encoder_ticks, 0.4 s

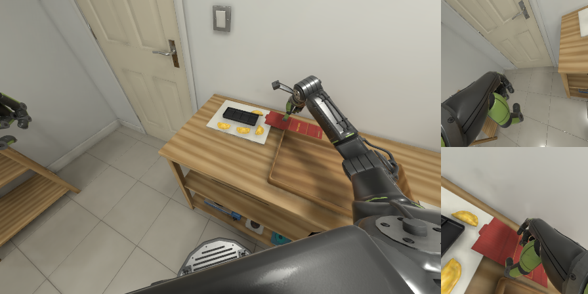R joints 45 50 -26 85 30 -85 52, 573 -459 65, 4 5 -100, 74 -67 0, 39, tips 16 11 112, 15 86 111, 6 45 80, -10 40 68, -21 39 60. L joints -2 111 28 120 98 -71 41, 402 330 291, 1 1 -100, -100 0 -1, 15, tips 17 -26 107, 18 -68 108, 6 -43 74, -10 -40 66, -22 -39 60. Torso joints 365. Base. Head -14 50. Camera 96 -19 509, 62 -15 -77, -24 -97 0
2555,2614,1755,3016,2393,1076,2642,39,16,11,112,15,86,111,6,45,80,-10,40,68,-21,39,60,2024,3312,2372,3418,3160,1239,2512,15,17,-26,107,18,-68,108,6,-43,74,-10,-40,66,-22,-39,60,365,0,0,2048,1889,2616

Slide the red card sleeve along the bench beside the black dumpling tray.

2556,2614,1755,3016,2393,1076,2642,96,15,-35,107,21,130,107,4,125,111,-12,130,105,-33,120,90,2024,3312,2372,3418,3160,1239,2512,15,17,-25,107,18,-68,108,6,-43,75,-10,-40,66,-21,-39,60,365,0,0,2048,1891,2616
